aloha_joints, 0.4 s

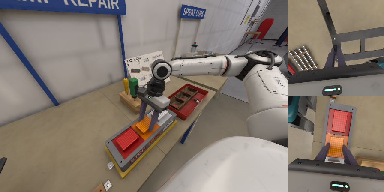R joints 110 66 -107 123 106 -76 -44, 368 -216 96, -1 23 -97, 99 15 3, 55. L joints 114 80 -91 82 92 -113 0, 396 548 205, 0 0 -100, -5 -100 0, 11. Torso joints 392. Base. Camera 142 -49 474, 65 -45 -61, -57 -82 0
[1.994, 1.390, -1.595, 1.438, 1.598, -1.972, 0.007, 0.09, 1.924, 1.146, -1.865, 2.155, 1.850, -1.326, -0.763, 0.43, 0.392, 0.000, 0.000, 0.000]

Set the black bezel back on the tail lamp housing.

[1.994, 1.390, -1.594, 1.433, 1.602, -1.973, 0.005, 0.00, 1.907, 1.146, -1.868, 2.128, 1.869, -1.322, -0.794, 0.56, 0.392, 0.000, 0.000, 0.000]
